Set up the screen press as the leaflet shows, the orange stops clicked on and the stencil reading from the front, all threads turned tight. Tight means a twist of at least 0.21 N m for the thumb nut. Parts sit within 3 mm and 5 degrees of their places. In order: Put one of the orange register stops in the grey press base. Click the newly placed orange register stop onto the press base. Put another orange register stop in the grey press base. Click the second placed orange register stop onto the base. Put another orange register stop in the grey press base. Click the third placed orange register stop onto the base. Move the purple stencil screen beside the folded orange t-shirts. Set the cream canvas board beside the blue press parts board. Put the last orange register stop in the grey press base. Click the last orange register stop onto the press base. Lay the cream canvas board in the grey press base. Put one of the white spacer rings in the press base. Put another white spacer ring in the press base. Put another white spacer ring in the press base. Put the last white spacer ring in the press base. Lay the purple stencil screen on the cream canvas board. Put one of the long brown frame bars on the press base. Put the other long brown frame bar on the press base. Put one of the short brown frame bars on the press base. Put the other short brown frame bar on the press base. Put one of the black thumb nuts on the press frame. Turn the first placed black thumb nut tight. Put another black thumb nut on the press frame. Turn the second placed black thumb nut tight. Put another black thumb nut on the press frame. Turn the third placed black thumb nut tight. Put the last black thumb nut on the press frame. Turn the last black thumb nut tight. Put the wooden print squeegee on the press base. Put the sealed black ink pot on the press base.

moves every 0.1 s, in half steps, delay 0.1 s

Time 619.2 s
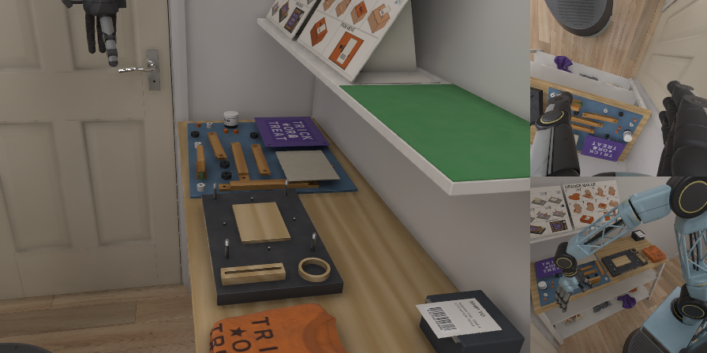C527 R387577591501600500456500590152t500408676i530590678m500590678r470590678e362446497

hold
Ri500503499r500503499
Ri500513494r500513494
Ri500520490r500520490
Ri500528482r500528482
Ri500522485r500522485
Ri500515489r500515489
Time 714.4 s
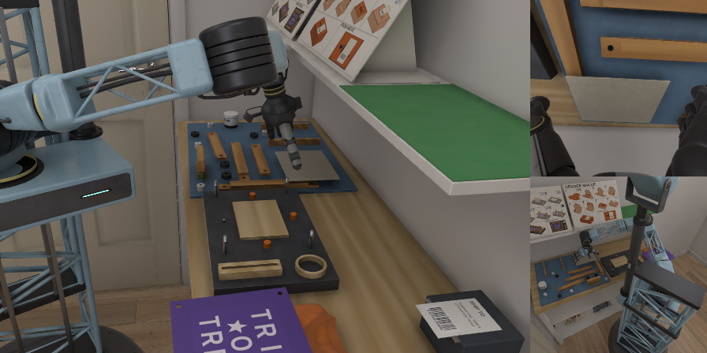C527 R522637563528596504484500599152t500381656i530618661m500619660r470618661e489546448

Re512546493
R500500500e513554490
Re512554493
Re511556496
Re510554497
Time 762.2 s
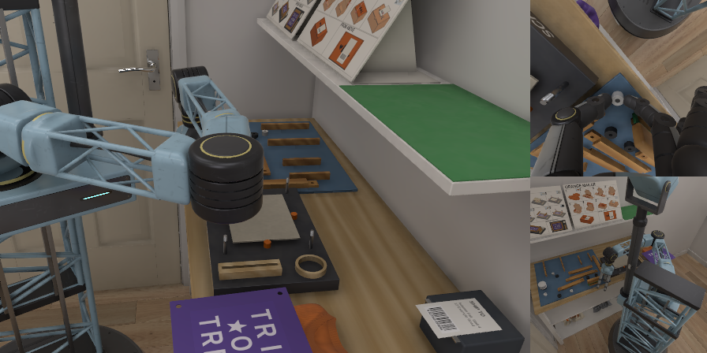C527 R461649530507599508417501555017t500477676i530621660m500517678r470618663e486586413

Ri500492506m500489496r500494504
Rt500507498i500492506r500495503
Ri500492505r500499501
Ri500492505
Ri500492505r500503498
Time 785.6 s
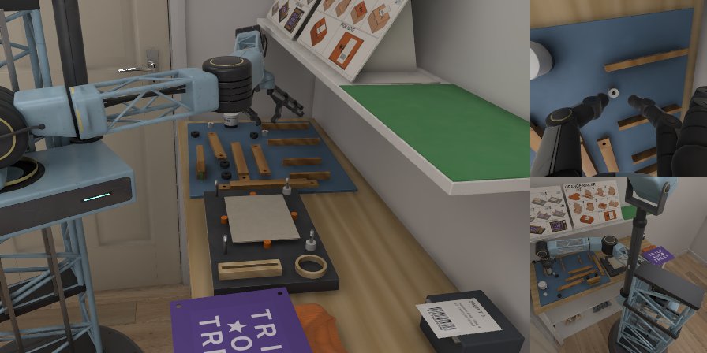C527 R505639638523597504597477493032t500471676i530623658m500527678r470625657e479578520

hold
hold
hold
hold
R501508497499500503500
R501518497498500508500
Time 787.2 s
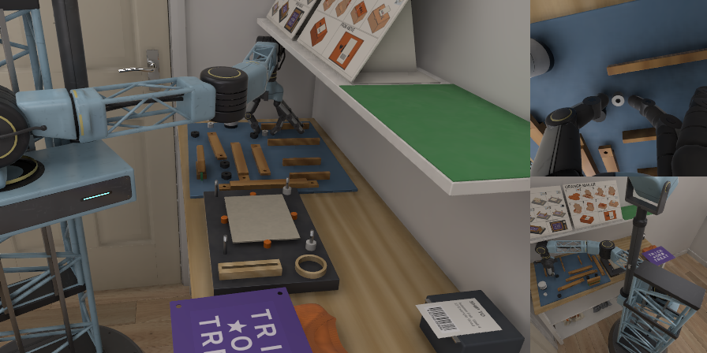C527 R505648637501600500600499494032t500471676i530623658m500527678r470625657e476586525

R500500500t500501500m500498500
Rt500505500m500495500
Rm500495500
Rm500495500
Rt500505500m500495500
Rm500495500
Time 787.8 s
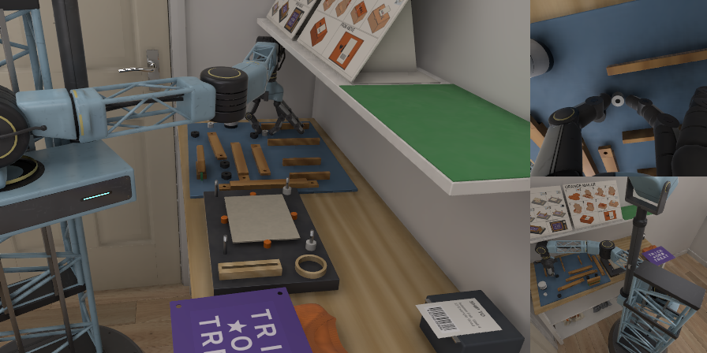C527 R505648637501600500600499494023t500475676i530623658m500521678r470625657e476586525

Rt500505500m500495500
Rt500501500m500498499
Rt500503499i500499500m500493497r500498501
Rt500505498i500495504m500489496r500494505
Rt500506498i500492507m500489496r500493506
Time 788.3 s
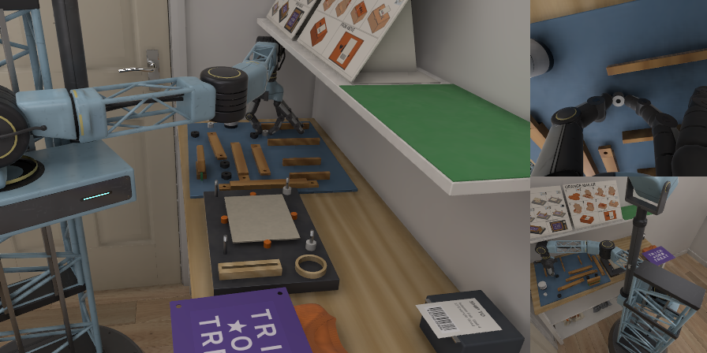C527 R505648637501600500600499494018t500478676i530621660m500519678r470623658e476586525

Ri500493506r500492506
Rt500507498i500494504r500492506
Ri500495504r500492506
Ri500497502r500492505
Rr500492505
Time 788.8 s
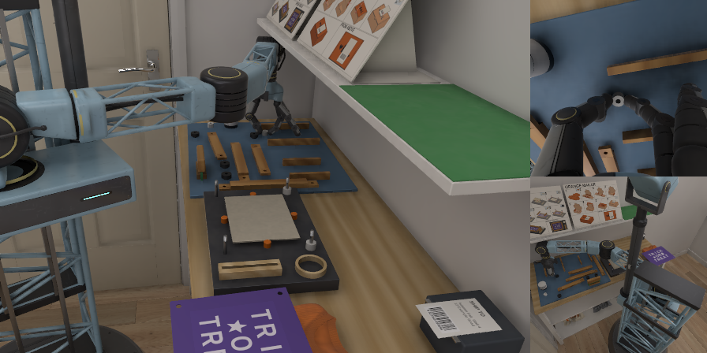C527 R505648637501600500600499494017t500478676i530608670m500518678r470612667e476586525

R500494500501500497500t500506498r500492505
R500488500500500493500i500499501r500492505
R499484498503500482500i500498501r500492505
R495482491505500474500
R485468455504492479500i500500499r500497501e536476435
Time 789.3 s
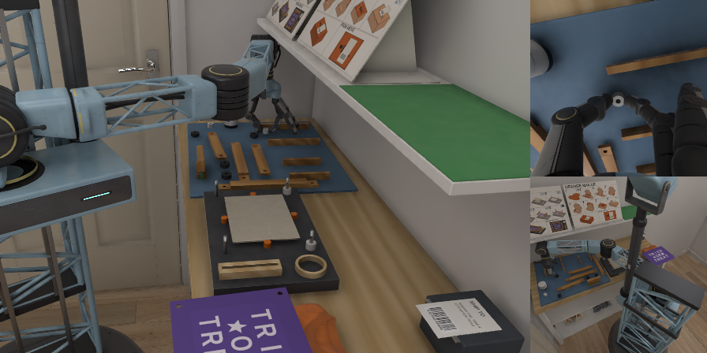C527 R505646637510599502599490494017t500478676i530606672m500518678r470600675e478584523

R474458418499484491500e545478403
R472462391497480507500e547488391
R472476382494480517500r500498501e541500392
R470486378493478523500e534508393
R469488377493478523500e528512395
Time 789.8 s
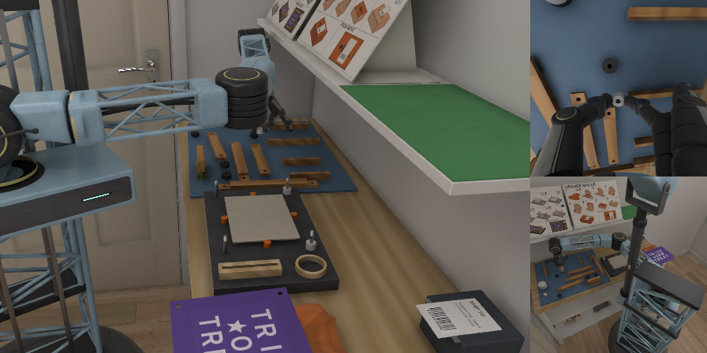C527 R499638613511599502599489509017t500478676i530602674m500518678r470597676e489580499

R469484377496478516500e523508391
R469486377496478509500e518506389
R467484378497478507500e512504391
R467486378498478504500e506502385
R468488375498478504500e500500386
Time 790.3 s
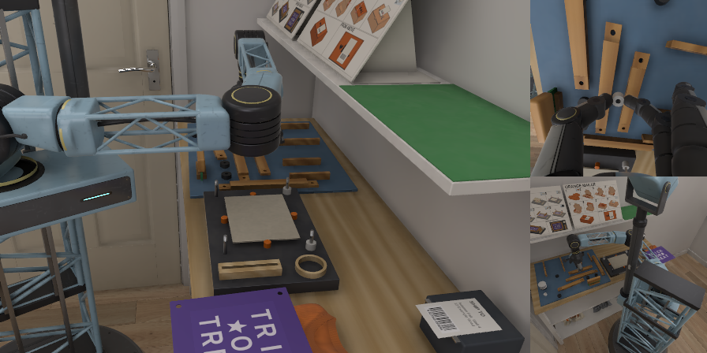C527 R490635580502600501596497529017t500478676i530602674m500518678r470596676e495582468

R466484376498478504500e494500385
R467484378498476504500e488504391
R467486378497476502500e484506386
R467486378497478502500e477504388
R468486379498478504500e470496387
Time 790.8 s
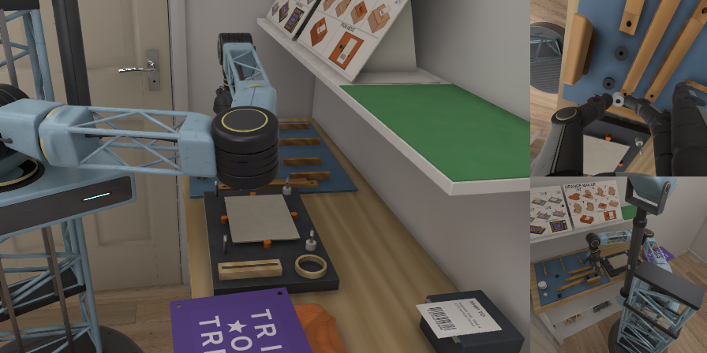C527 R482632547502600500587498549017t500478676i530602674m500518678r470595676e493582436

R470488383498478504500e461466384
R472486391498480501500e451430382
R474490406498484501500e450428404
R479494426499488503500
R488500452499492503500
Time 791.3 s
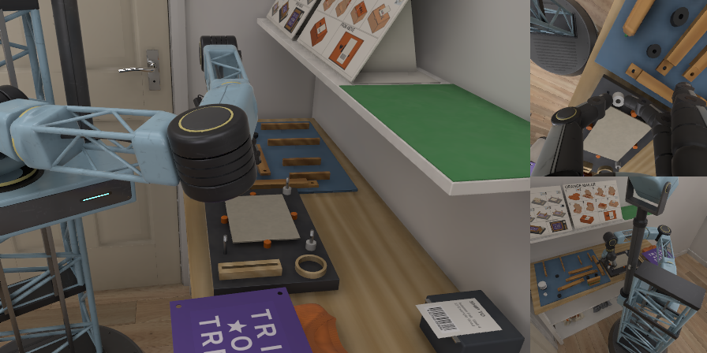C527 R475629519502600500577498563017t500478676i530602674m500518678r470595676e482572406

R492506470499494503500
R497508488
R500508496
R502504499498500501500
hold
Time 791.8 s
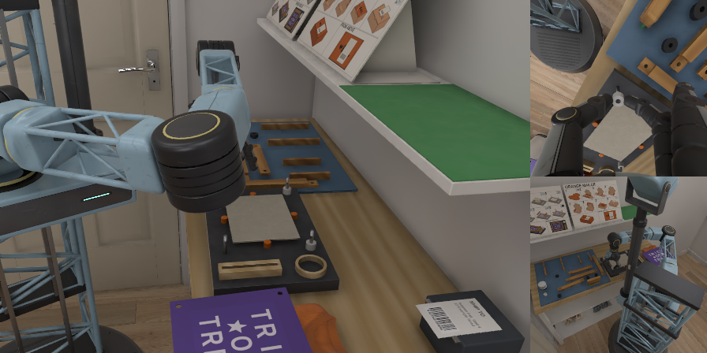C527 R473631513501600500575499566017t500478676i530602674m500518678r470595676e478572398

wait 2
R499500498
R499504498
R499506498
R499506498
R499508498
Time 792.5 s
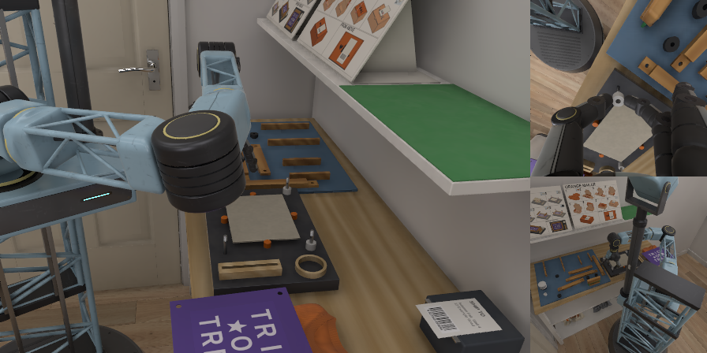C527 R473632513501600499575500566017t500478676i530602674m500518678r470595676e478572398

R499508498e501510502
R500510500e502512503
R500510500e501508502
R500510500e500504500
R500510500e500502500
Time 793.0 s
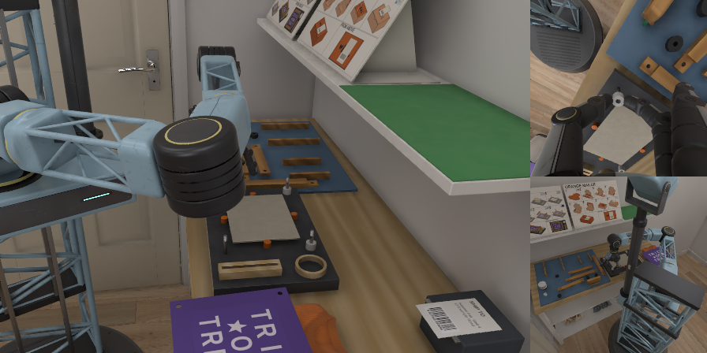C527 R473634513501600499575500566017t500478676i530602674m500518678r470595676e478574398

R500510500e501506502
R499510498e500508500
R499510498e500510500
R500510500
R498510501
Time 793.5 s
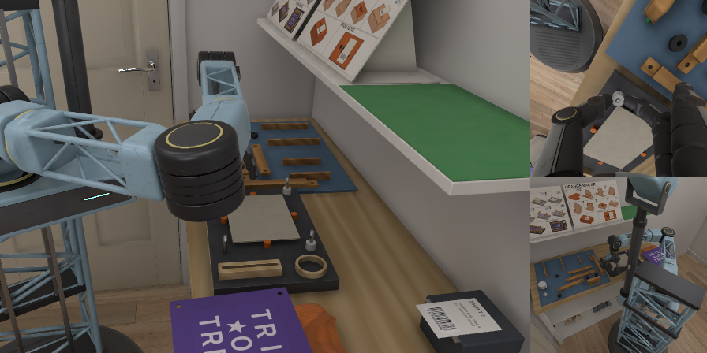C527 R474637512501600499575500566016t500478676i530602674m500518678r470595676e479575397

R500510500
R500510500
R500510500
R497510499
R499510498
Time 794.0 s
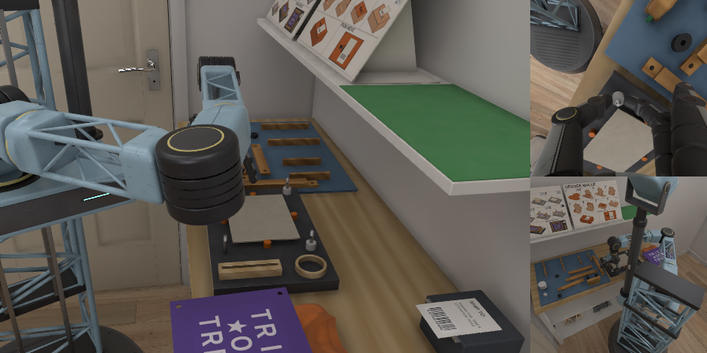C527 R474640513501600499575500566016t500478676i530602674m500518678r470595676e479577397

R500510500
R500510500
R500510500e501510502
R500510500e501510502
R500508500t500503499i500503498m500495499e501510502
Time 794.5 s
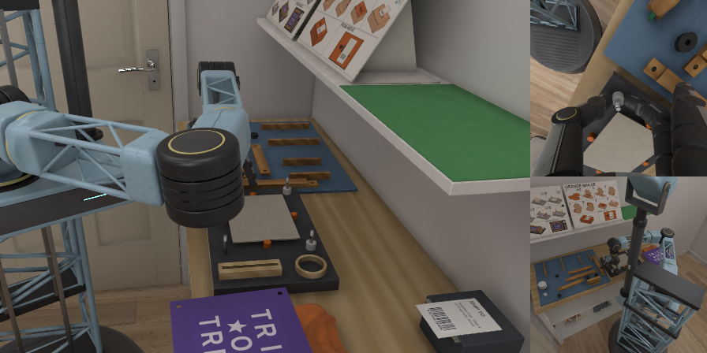C527 R474643513501600499575500566016t500478676i530602674m500518678r470595676e479578397

Rt500501500i500501500m500499500
Rt500499500m500501500
hold
Rt500498500m500501500
Rm500501500r500502499
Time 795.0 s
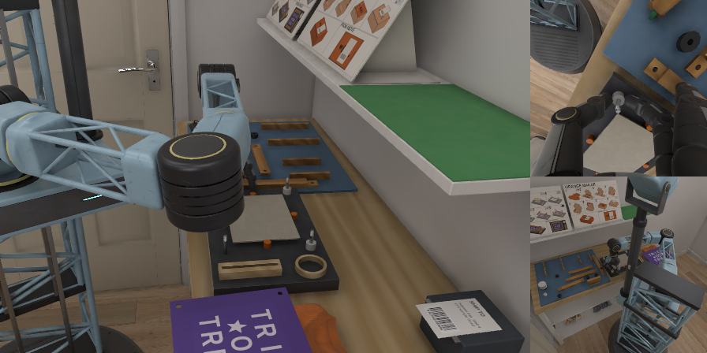C527 R474644513501600499575500566019t500477676i530602674m500520678r470595676e479580397

Rt500495500i500504498m500505500r500505497
Rt500496500
Rt500497500i500511492r500515492
Ri500508495r500519488
Ri500514490r500517489
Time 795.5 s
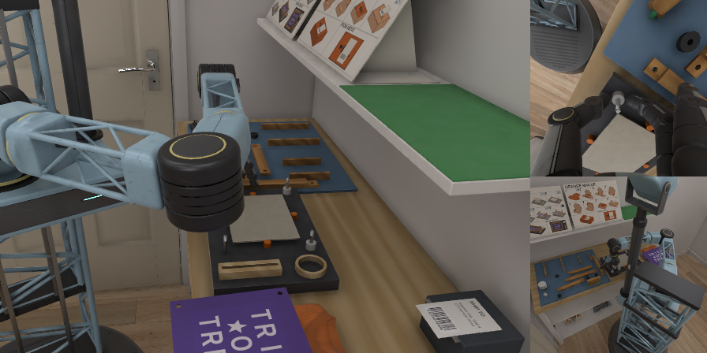C527 R474644513501600499575500566028t500473676i530605672m500524678r470602673e479579397

Ri500511492r500511492
Rr500509493
Ri500506494
Ri500505495
R499492498t500498500m500502500r500502498
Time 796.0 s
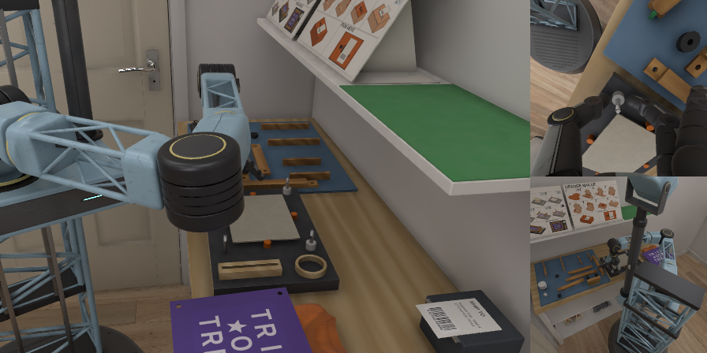C527 R474644513501600499575500566028t500473676i530619662m500525678r470622659e479579397

R500480500
R499460505499502498500i500505496e503476510
R498438513499504498500e506460518
R496434540500512500500e517452541
R491448580500526500500i500504496e537456585
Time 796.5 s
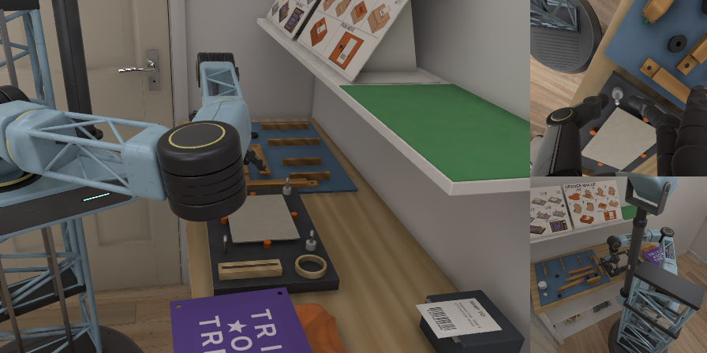C527 R473635514502600499576499565032t500471676i530620661m500527678r470624657e479574399

R486472610498534501500i500503497e548462616
R484492621498538501500e546470624
R484502621500540500500i500504496e538478626
R485506623502540499500e531486626
R486506625502540499500e523488626
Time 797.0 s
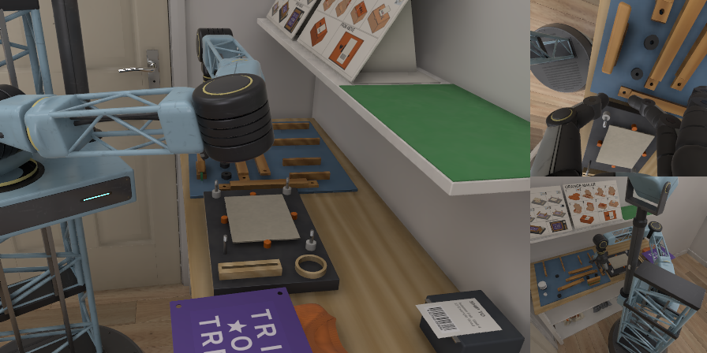C527 R470628541501600498592500539032t500471676i530621660m500527678r470624657e489564428

R486506622502540499500i500505496e515488624
R486506622502538499500e509490620
R484506621503538498500i500503497e502492620
R485506623503540498500e496494619
R486506622502540499500e490498620
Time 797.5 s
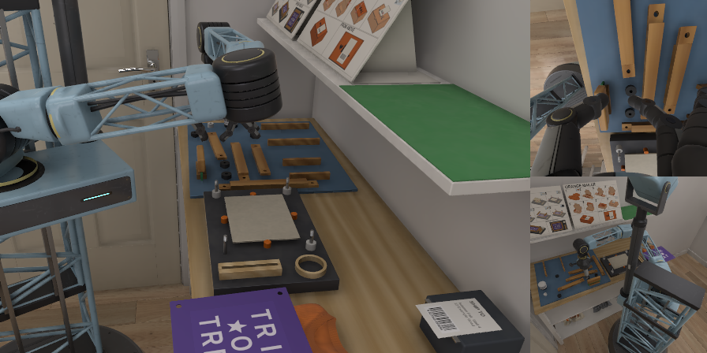C527 R466630574501600498600499503032t500471676i530625656m500527678r470624657e493561463

R486506622502540499500e484502619
R485508623503538498500e478502615
R485508623503538498500e472504614
R486506622502540499500e465502614
R486508622502540499500e460506612
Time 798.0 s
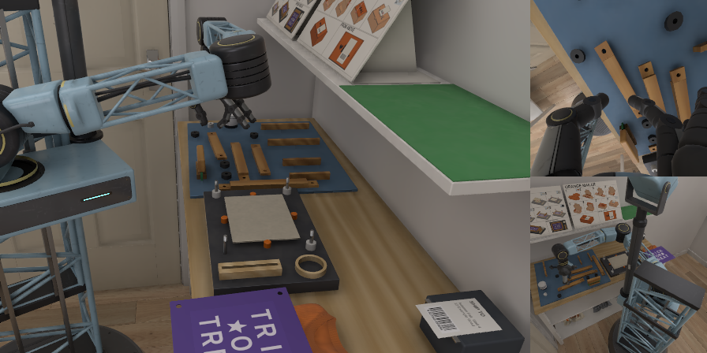C527 R461631608501600499594499466032t500471676i530625656m500527678r470624657e487561496

R486508622503540498500e454508611
R487508619502538496500e449512607
R487508615502538496500e445514603
R488514598502532499500e446514590
R492522577502524499500e456520568
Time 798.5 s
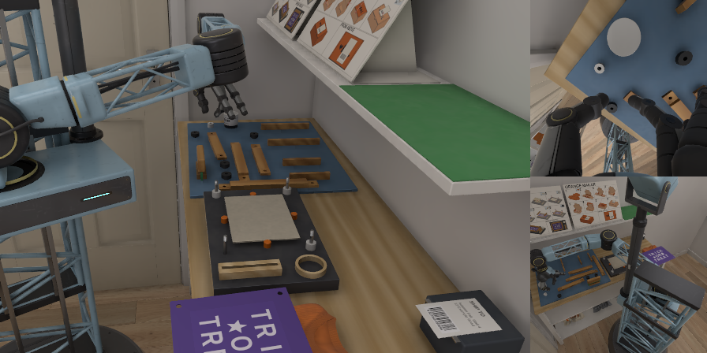C527 R457632640500600499575499434032t500471676i530625656m500527678r470624657e473563526

R496526549503516498500
R500530523
R503524505
R503514498502502499500
R501506497
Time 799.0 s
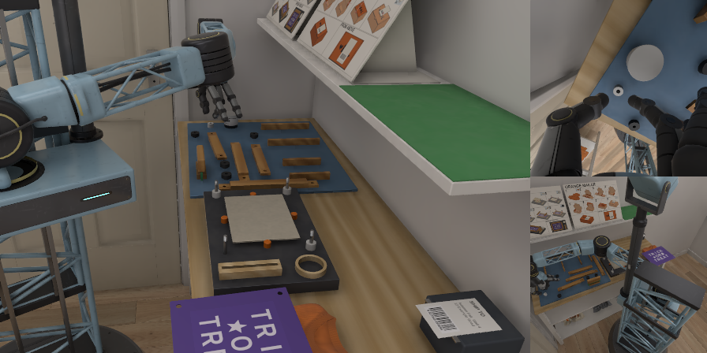C527 R455638652500600499566499425032t500471676i530625656m500527678r470624657e466568537

hold
hold
hold
hold
R500508500
R498516501
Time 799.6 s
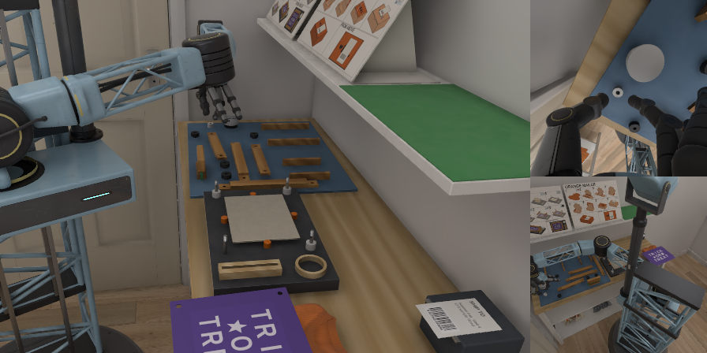C527 R455639652501600500566499425032t500471676i530625656m500527678r470624657e467568537

R498528501
R497536499e503522501
R499532498e503520498
R499520498e503516498
R499508498
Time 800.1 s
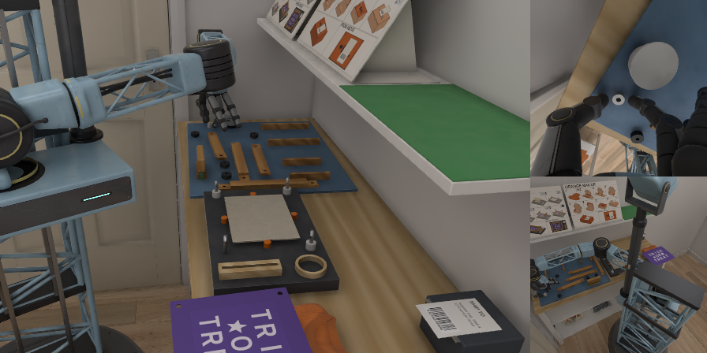C527 R455647652501600500566499425032t500471676i530625656m500527678r470624657e467572537

R500506500
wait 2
R499500498t500502500m500498500
Rt500505500m500494500
hold
Rt500505500m500494500
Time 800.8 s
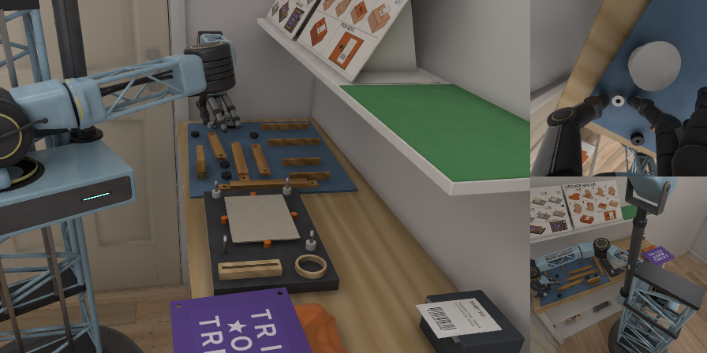C527 R455648652501600500566500425027t500473676i530625656m500524678r470624657e467573537

Rt500505500m500494500
Rt500505500m500494500
Rt500501500m500499500
Rt500503499i500498502m500495498r500499501
Rt500505498i500493506m500490496r500493505
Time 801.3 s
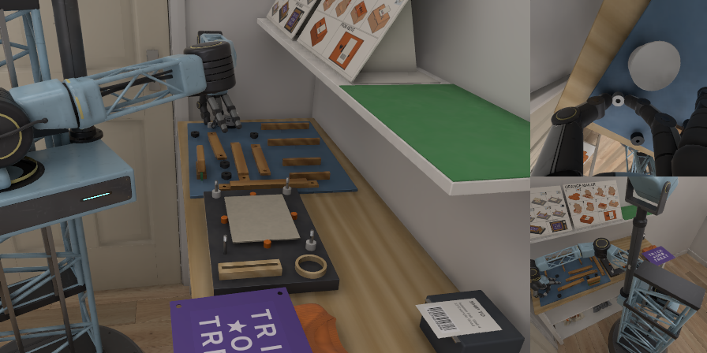C527 R455648652501600500566499425019t500477676i530625656m500519679r470624657e467573537

Rt500506497m500489495r500493506
Rt500507498i500492506m500488496r500492506
Ri500492506m500489496r500492506
Rt500507498i500492506r500492506
Ri500492505r500492505
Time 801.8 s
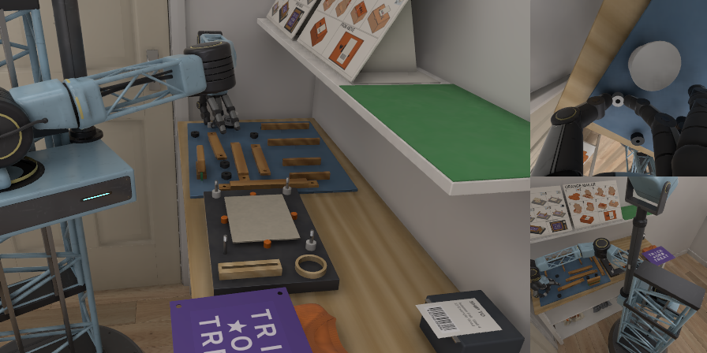C527 R455648652501600500566500425017t500477676i530615665m500518678r470614665e467573537

Ri500492505r500492505
R500498500i500492505r500492505
R502486499i500492505r500492505
R500472493500496500500i500492505r500492505
R505462465500484500500i500493504r500493503
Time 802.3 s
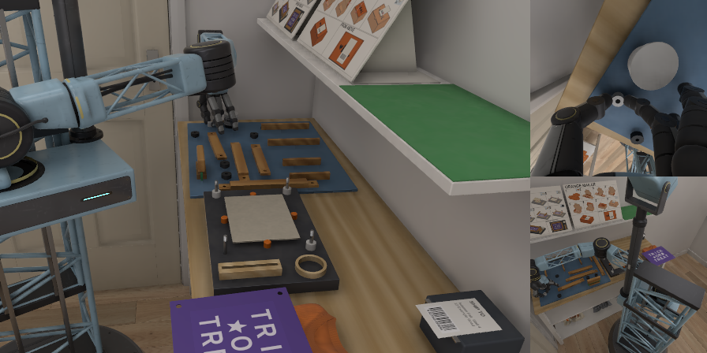C527 R455646652501600500566500425017t500477676i530603673m500518678r470602673e467572537

R509462432500472500500e541474436
R512470400500460500500e557480408
R516478379500450500500r500498501e564484385
R516484367498446501500e560486378
R517486364498446501500e554490375
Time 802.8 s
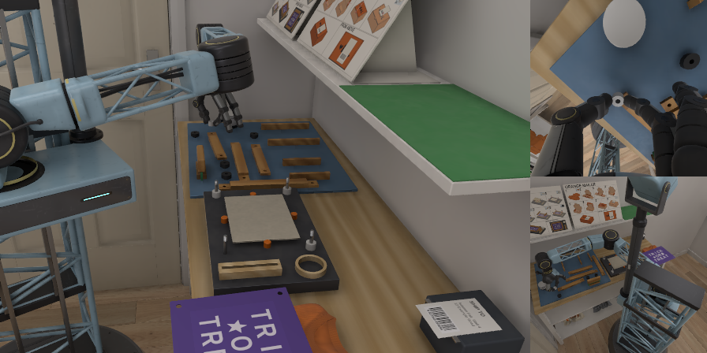C527 R459639628502600501587499451017t500477676i530597676m500518678r470596676e479566518

R516488367498444501500e545492376
R518488366497444502500e538496375
R515488365497446502500e529494373
R515488365497446502500e523496370
R515488365497444502500e517504371
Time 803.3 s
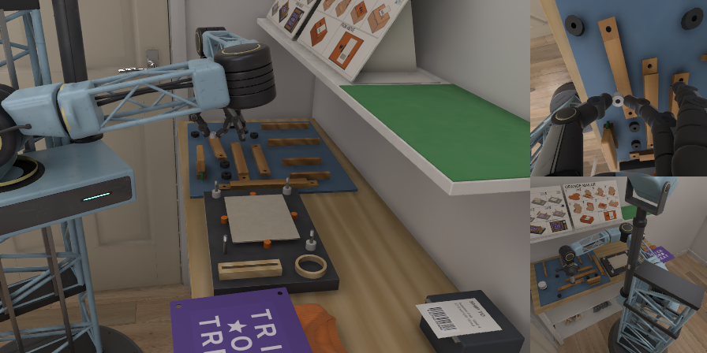C527 R464636593502600501600498500017t500477676i530597676m500518678r470595676e491563484

R518488366497444502500e510506368
R518488366498446501500e501502365
R515488365498446501500e493504362
R515488365497444502500e487514364
R518488366497444502500e478516362
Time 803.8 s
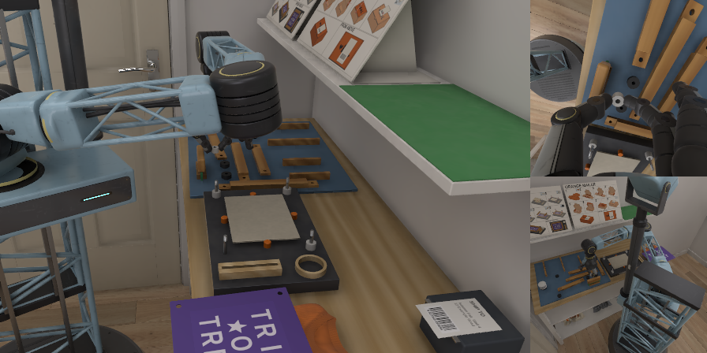C527 R469633557502600501587498549017t500477676i530597676m500518678r470595676e493564447

R518488366498446501500e468514368
R516488367498446501500e460516366
R516490367497444502500e452518368
R518488366497444502500e443522369
R517488364498446501500e432526370
